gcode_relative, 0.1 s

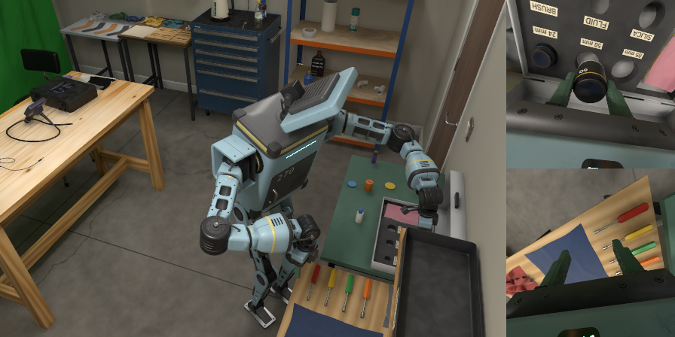R 393 -245 978, 1 0 -100, -21 98 0, 70. L 582 261 936, 8 4 -100, -46 89 0, 50. Base. Camera 959 -985 2192, -58 51 -63, 66 75 0

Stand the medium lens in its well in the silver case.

T2 G91 G1 X0.7 Y-0.5 Z-0.3 A0.0 B0.0 C0.0 S44.5
